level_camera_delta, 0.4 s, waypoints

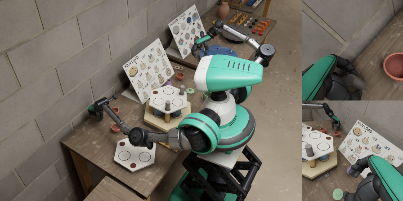R 305 1023 1509, -3 94 -34, -100 0 8, 42, tips 15 18 125, 23 75 126, 6 75 125, -10 40 66, -21 39 59. L -343 1278 1220, 1 100 -1, 65 -1 -76, 33, tips 15 -22 124, 24 -69 125, 6 -71 125, -10 -40 66, -21 -39 60. Base. Camera 1322, -1 68 73, 100 1 0

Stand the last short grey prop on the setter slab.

R500500500t500500500m500500500r500500499l500500500 L500500500500500500489t500495500i500507500m500506500r500499499l500500500 B500500500
